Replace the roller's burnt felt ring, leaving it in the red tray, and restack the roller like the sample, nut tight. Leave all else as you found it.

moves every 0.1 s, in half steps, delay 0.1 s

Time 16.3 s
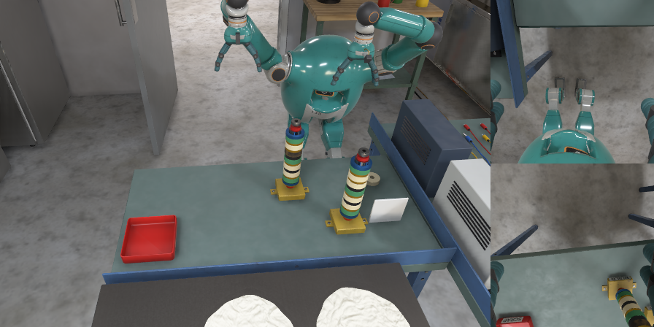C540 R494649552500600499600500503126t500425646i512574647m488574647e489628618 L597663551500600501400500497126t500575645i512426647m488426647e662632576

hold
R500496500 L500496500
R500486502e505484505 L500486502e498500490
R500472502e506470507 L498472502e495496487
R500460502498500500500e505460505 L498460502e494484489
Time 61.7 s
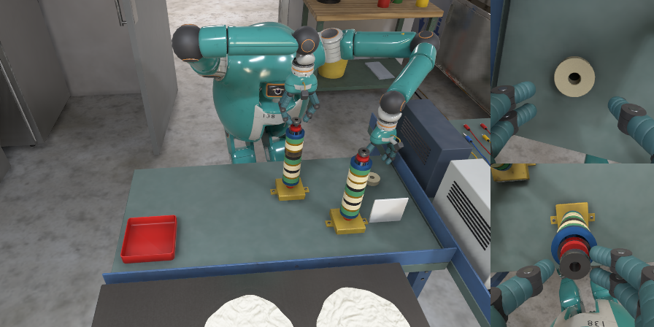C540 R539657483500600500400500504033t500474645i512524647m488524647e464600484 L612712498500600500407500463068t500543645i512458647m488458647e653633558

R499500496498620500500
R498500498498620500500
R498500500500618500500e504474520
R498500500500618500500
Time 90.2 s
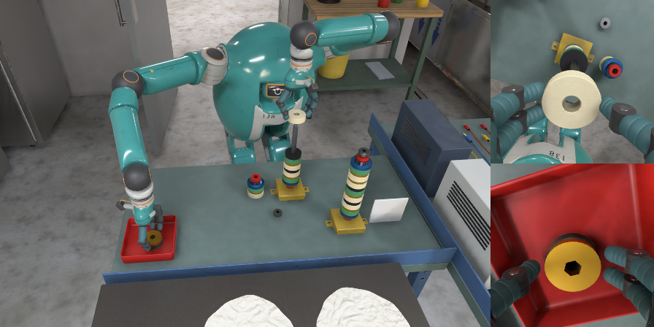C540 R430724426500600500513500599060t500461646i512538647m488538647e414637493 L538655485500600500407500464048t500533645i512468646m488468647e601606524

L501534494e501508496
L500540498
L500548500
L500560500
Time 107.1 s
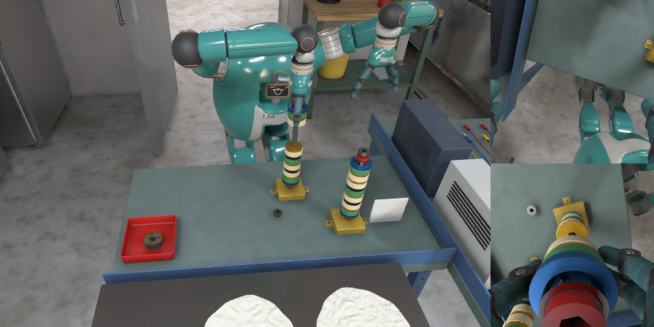C540 R538657483500600500513500599047t500468645i512531647m488532647e464604482 L603652516500600500407500464126t500575645i512426646m488426646e651612570

R500536500
R500540500
R500536500
R500536500
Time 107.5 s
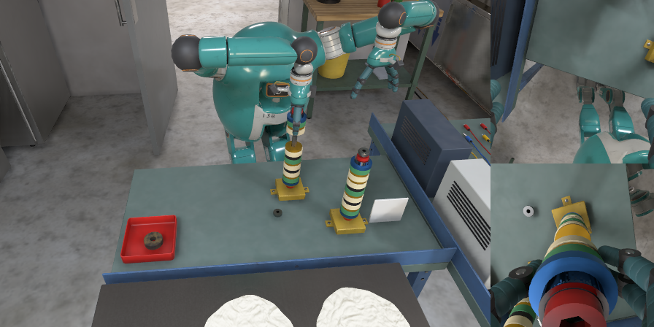C540 R538665483500600500513500599047t500468645i512531647m488532647e463606481 L603653516500600500407500464126t500575645i512426646m488426646e650612571

R500538500
R500538500
R500536500
R500532500
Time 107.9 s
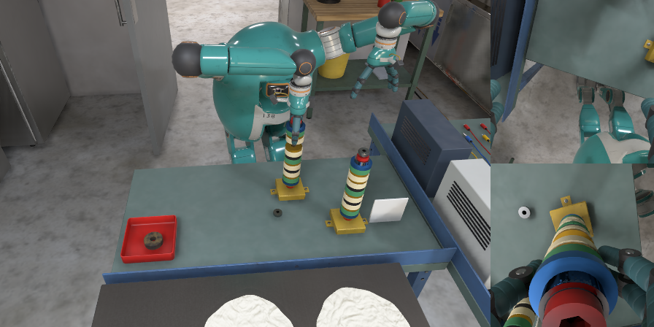C540 R538674483500600500513500599047t500468645i512531647m488532647e464611478 L603652516500600500407500464126t500575645i512426646m488426646e650612571

R498524500
R500516500
R500508500t500514497i500489498m500489498
Rt500505499i500496499m500496499
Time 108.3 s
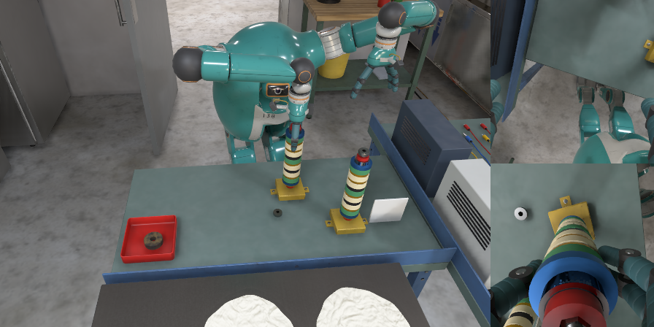C540 R538678483500600500513500599047t500468645i512531647m488532647e464612478 L603652516500600500407500464126t500575645i512426646m488426646e650612571

R500502500t500499500i500501500m500501500
R500502500t500498500i500502500m500502500
Rt500497500i500503500m500503500
Rt500496500i500504500m500504500
Rt500490500i500510500m500510500
Rt500492500m500508500
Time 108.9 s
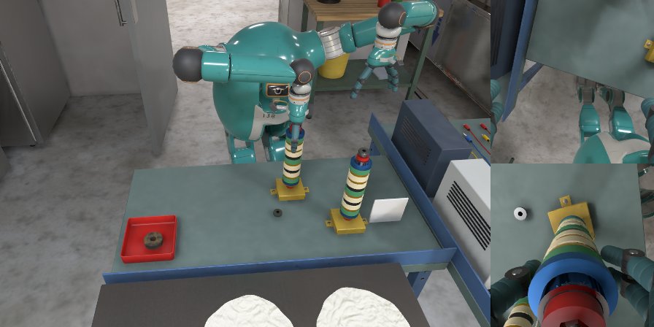C540 R538678483500600500513500599056t500463645i512535647m488536647e464613477 L603653516500600500407500464126t500575645i512426646m488426646e650612571

hold
hold
Ri500501500
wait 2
R500486500
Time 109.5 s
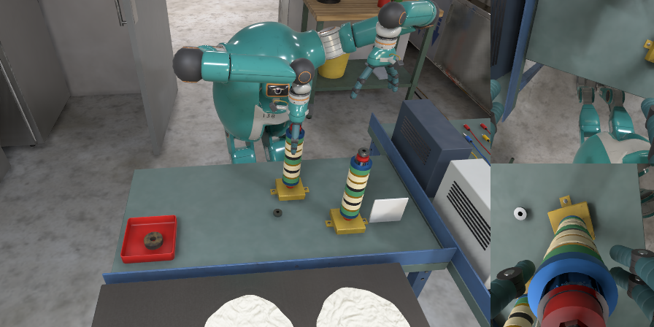C540 R538678483500600500513500599070t500456645i512543647m488543647e464613477 L603652516500600500407500464126t500575645i512426646m488426646e650612571

R500470500
R500444500
R500426500t500504500i500496500m500496500
R499420496498498500500t500512500i500488500m500488500e498464519
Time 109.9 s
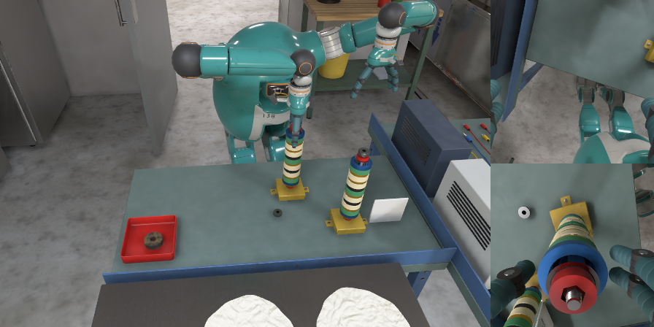C540 R538670483500600500513500599070t500456645i512543647m488543647e463610479 L603652516500600500407500464126t500575645i512426646m488426646e650612571

R496426491498492500500t500512500i500488500m500488500e498466519
R492440483500484500500t500501500i500499500m500499500
R489454476500476500500t500506499i500496499m500496499
R484474464500470500500t500504500i500496500m500496500
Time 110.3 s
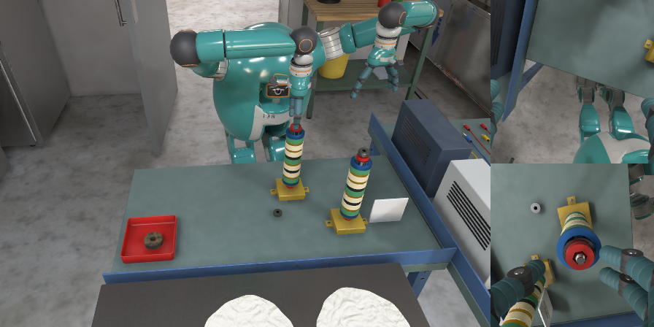C540 R537655480500600499505501600053t500465645i512534647m488534647e462604482 L603652516500600500407500464126t500575645i512426646m488426646e651612571

R482486455500466500500t500506499i500495499m500495499
R481506451500460500500t500511498i500491499m500491499
R482528453500452500500t500502500i500498500m500498500
R484560461500444500500t500507499i500494499m500494499
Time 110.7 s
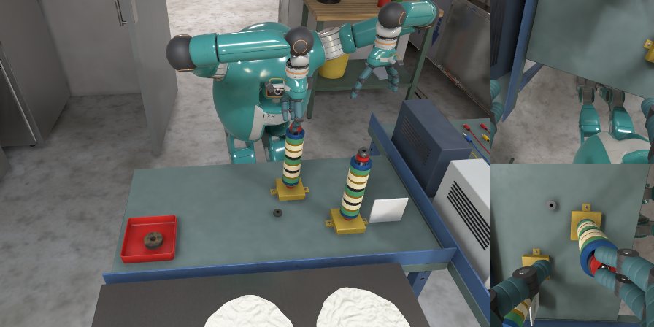C540 R533654471501600500478500597036t500474644i512527646m488527646e460606481 L603652516500600500407500464126t500575645i512426646m488426646e651612571

R488588470500436500500t500495502i500502501m500502501
R489604476500430500500
R491610477500428500500t500495501
R492612479500428500500e490554484
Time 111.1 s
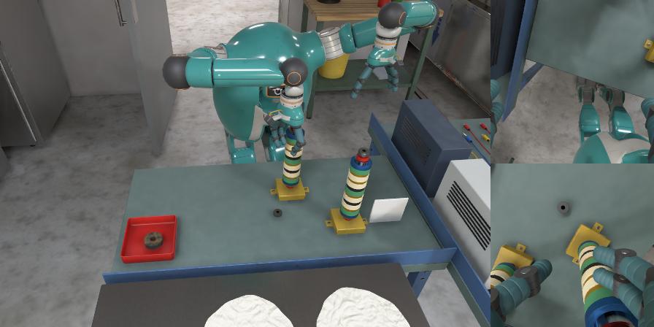C540 R530673464500600500435500576040t500471646i512528647m488528647e457617476 L603653516500600500407500464126t500575645i512426646m488426646e651612571

R492612479500428500500i500501500e495550487
R492610479500430498500
R492610479500428498500
R490612480500428500500
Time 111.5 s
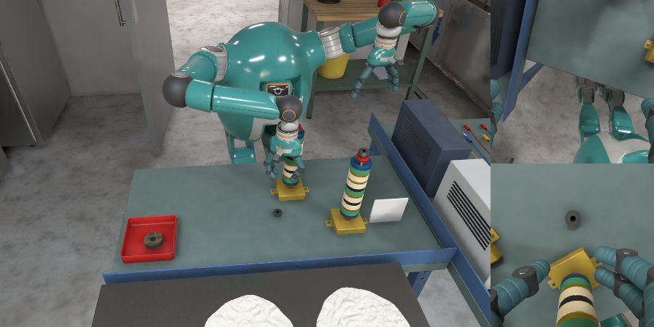C540 R528697460500600500406500533041t500470646i512529647m488528647e455629473 L603652516500600500407500464126t500575645i512426646m488426646e650612571

R490606480500432500500
R492588483500444498500
R493564487500458498500
R497534495498476500500
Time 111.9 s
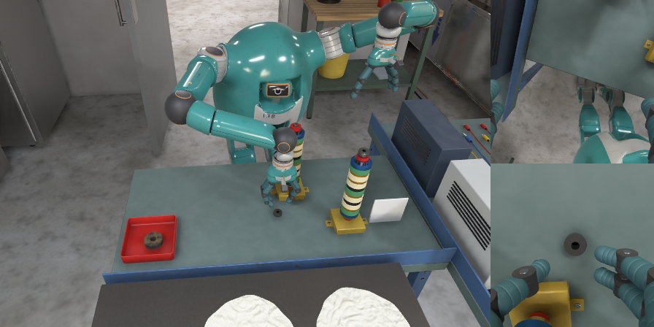C540 R526718456500600501401501488041t500470646i512529647m488528647e455642471 L603652516500600500407500464126t500575645i512426646m488426646e650612571

R500514498498490500500
hold
hold
hold
R500506500t500503500i500498500m500498500
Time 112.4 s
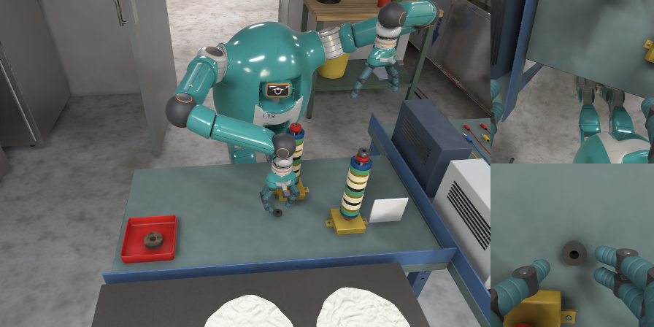C540 R526721455500600500402500481041t500470646i512529647m488528647e456644471 L603652516500600500407500464126t500575645i512426646m488426646e650612571

R500514500t500508498i500494499m500494499
R498526500t500504499i500497499m500497499
R498532500t500499500i500500501m500501500
R500530500i500502500
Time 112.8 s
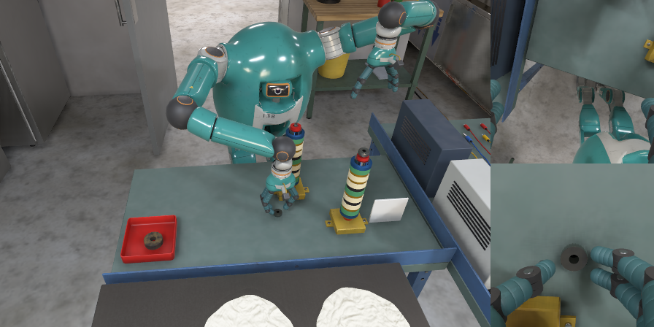C540 R526725455500600500402500481033t500475644i512525646m488525646e456646471 L603652516500600500407500464126t500575645i512426646m488426646e650612571

R500520500m500502501
R500510500
Rt500503500i500496500m500496500
Rt500504501m500495500
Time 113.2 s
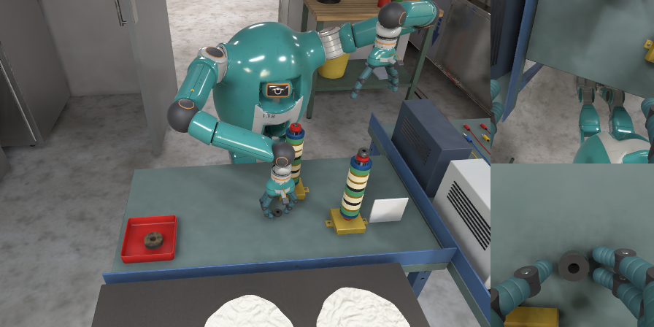C540 R526728455500600500402500481038t500473645i512527646m488527647e456648471 L603652516500600500407500464126t500575645i512426646m488426646e650612571

Rm500494500
Rt500505500i500496500m500495500
Rt500506500i500496501m500495500
Rt500506500i500496501m500495500
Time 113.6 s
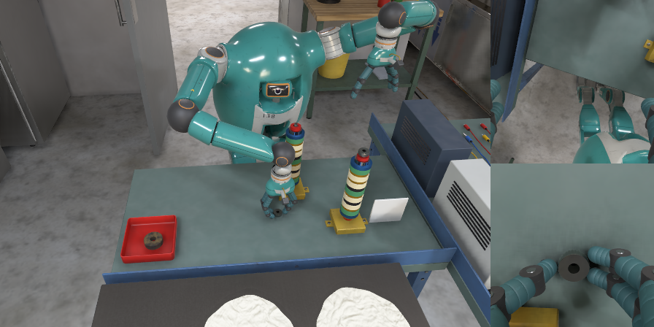C540 R526728455500600500402500481027t500478646i512522646m488521647e456648471 L603652516500600500407500464126t500575645i512426646m488426646e650612571

Rt500501500i500495500m500494500
Ri500497499m500500499
Rt500508497i500495498m500495498
Rt500515495i500492497m500491497
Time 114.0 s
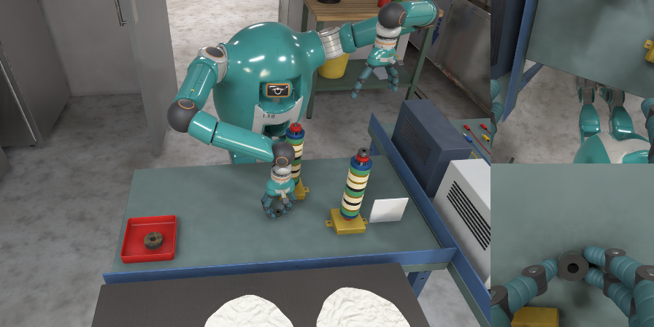C540 R526728455500600500402500481024t500478646i512519647m488519647e456648471 L603652516500600500407500464126t500575645i512426646m488426646e650612571

Rt500519493i500488496m500487496
R500498500t500515494i500489496m500489496
R500492500m500488496
R500482500500496500500
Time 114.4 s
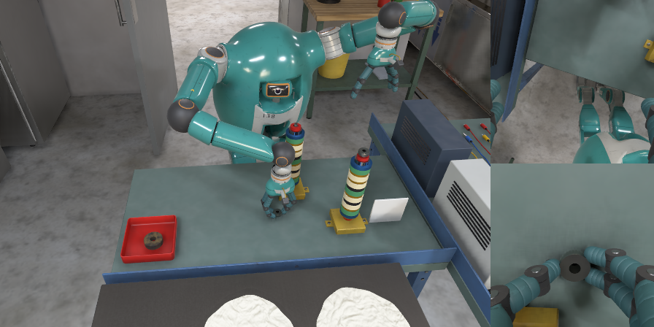C540 R526728455500600500402500481020t500482645i512519647m488519647e456648471 L603652516500600500407500464126t500575645i512426646m488426646e650612571

R500472502500490500500
R504448507500470500500e496466501
R505426513502450500500
R506404517502430500500
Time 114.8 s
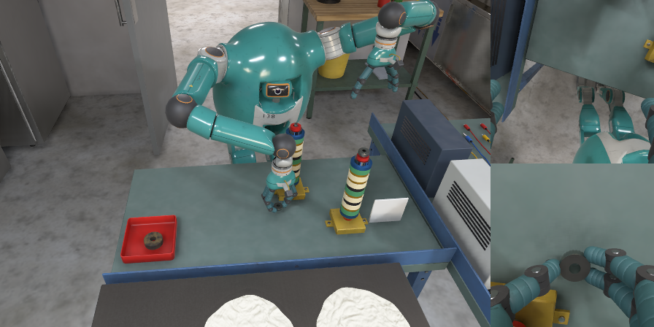C540 R527719456501600500406500466020t500482645i512519647m488519647e456644471 L603653516500600500407500464126t500575645i512426646m488426646e651612571

R506394519500416500500
R508388521500410500500t500516493i500487495m500486495
R509388523500408500500
R506390521500410502500e504450509
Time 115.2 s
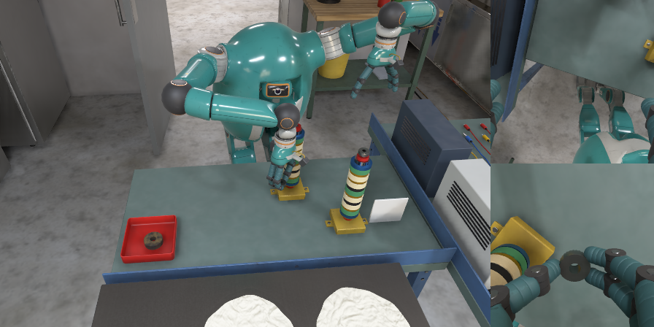C540 R528697461501600500443500418020t500482645i512519647m488519647e454634472 L603652516500600500407500464126t500575645i512426646m488426646e651612571

R506388519500410502500e510448510
R508388519502410500500
R508390521502410500500
R509394525502410500500
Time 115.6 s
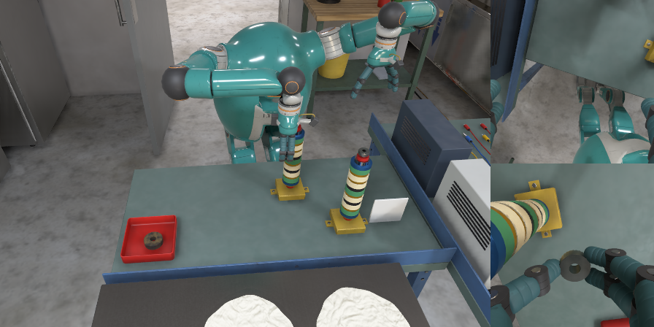C540 R529673465500600500506500400020t500482645i512519646m488519647e455624474 L603653516500600500407500464126t500575645i512426646m488426646e651612571

R510404529500412502500
R517430541500416500500
R524460554500424500500e524472507
R522484557500438500500e520468510
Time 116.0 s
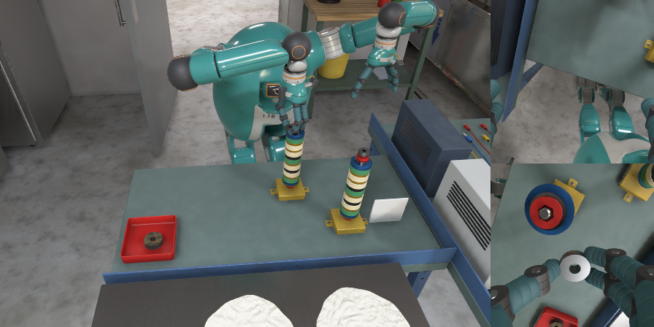C540 R532655473500600500564500423020t500482645i512519646m488519647e460618476 L603652516500600500407500464126t500575645i512426646m488426646e650612571

R519494549500454500500e516478507
R512500530502474500500e513494501
R506502511502490500500
R500500502
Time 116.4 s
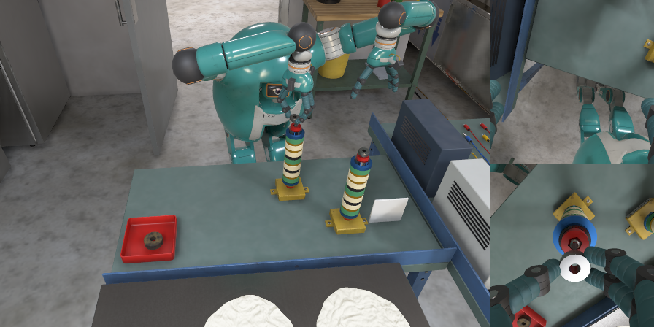C540 R536654481500600500583500444020t500482645i512519646m488519647e463614477 L603653516500600500407500464126t500575645i512426646m488426646e651612570

hold
hold
hold
R505504503
R508508507
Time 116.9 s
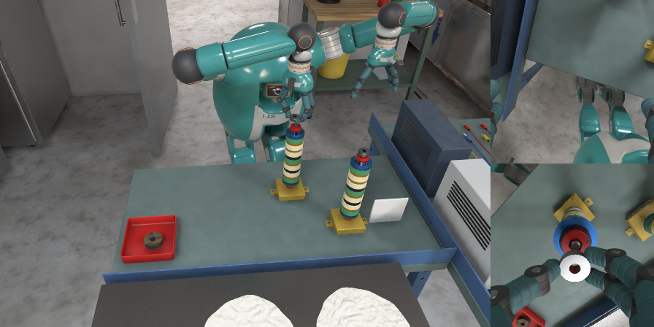C540 R536654482500600500583500444020t500482645i512519646m488519647e463614477 L603652516500600500407500464126t500575645i512426646m488426646e651612570

R508514509
R508516509
R505514505
R500510502
